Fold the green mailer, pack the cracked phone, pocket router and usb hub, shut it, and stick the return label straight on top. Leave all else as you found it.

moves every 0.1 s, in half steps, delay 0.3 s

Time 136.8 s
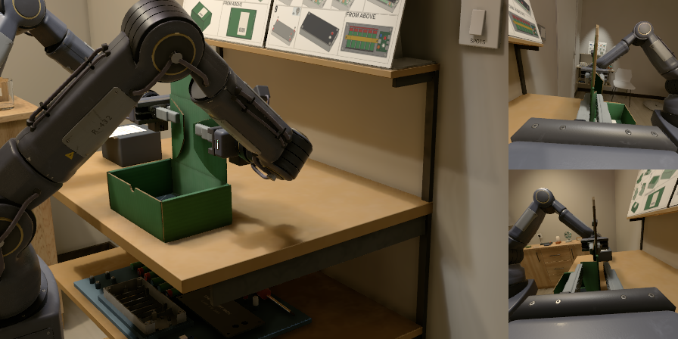C517 R476580576442500582582503558045e467527489 L462580599557500418418498443010e380526618

R531500449 L495498495505500493500
R526498456500500498500 L488500490508500487500
R511484464494498487500 L480500487513500480500
R496472472486494476504 L476502485517500475500
R489466477484492470500 L475504483519500475500
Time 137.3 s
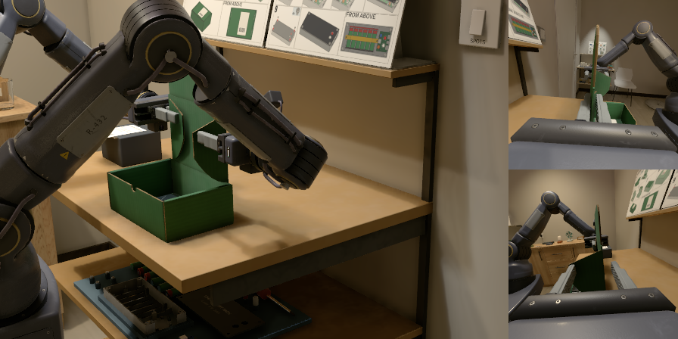C517 R482580563442500582582503558066e467526483 L461580598558500418418504442009e379525618

R489468479483490468505 L475504483518500473500
R486472484483490468500 L477506483518500473500
R482474490483492468500 L478508485518500473500
R477478497483492468500 L478510485518500473500
R472482504483492468504 L478512485518500473500
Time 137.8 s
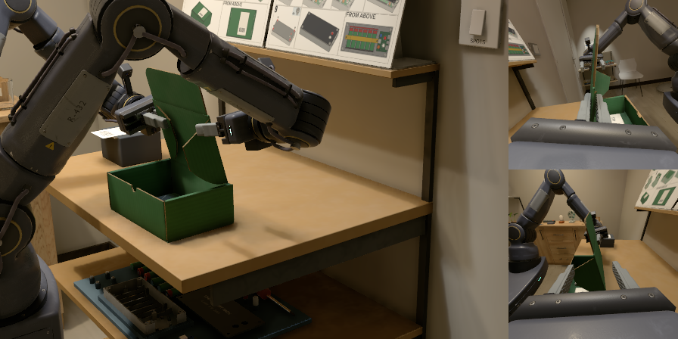C517 R481573557440524577577491563071e459518480 L456581594558500418422528445009e375523617

R469486510483492468500 L478514485518502473500
R468486515483492468500 L480514487518502473500
R466486517483490468500 L480516487518502473500
R466488515484490470504 L482516488516500473500
R466488515484492470500 L484514490513500478500
